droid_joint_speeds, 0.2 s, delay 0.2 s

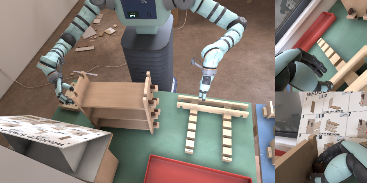R joints 56 42 -20 74 100 -62 46, 651 -161 1074, 2 79 -61, 99 6 10, 19, tips 13 23 104, 17 57 105, 4 52 103. L joints 13 65 -8 116 72 -80 53, 458 372 916, 0 0 -100, -100 4 0, 20, tips 13 -23 105, 18 -56 105, 4 -55 105. Torso joints 266. Base. Camera 991 298 1692, -53 -26 -81, -23 96 -15

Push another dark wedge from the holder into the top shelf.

[0.02, 0.03, 0.00, 0.02, 0.01, -0.03, 0.04, 0.66, 0.000, 0.000, 0.000, 0.004, -0.006, 0.003, -0.005, 0.006, 0.005, -0.01, 0.01, 0.01, 0.01, 0.00, 0.00, 0.00, 0.76, 0.000, 0.000, 0.000, 0.000, 0.000, 0.000, 0.000, 0.000, 0.000, 0.000, 0.000, 0.000, 0.00]
